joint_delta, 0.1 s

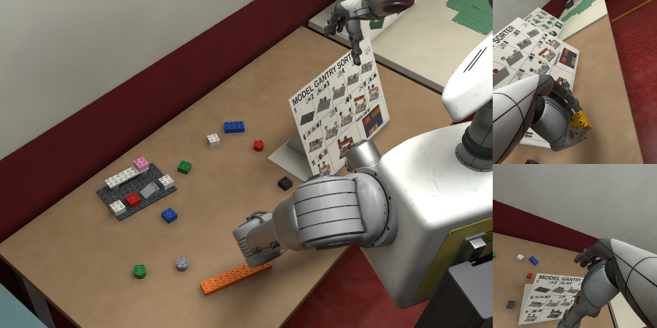R joints 92 50 -58 110 -110 97 -103, 559 -56 500, 0 0 -100, 100 0 0, 104, tips 9 -10 133, 25 112 135, 7 113 135, -11 113 131. L joints 30 8 -71 101 1 -76 52, 469 -142 83, 1 0 -100, -84 54 -1, 25, tips 15 -28 134, 26 -69 135, 6 -69 135, -11 -44 62. Torso joints 931. Base. Camera -386 624 1306, 61 -30 -74, -37 -93 7

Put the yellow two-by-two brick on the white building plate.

R500500500500499500500500 L517526534571530430497485t504459483i497522492m499520491r500499499 B500500500
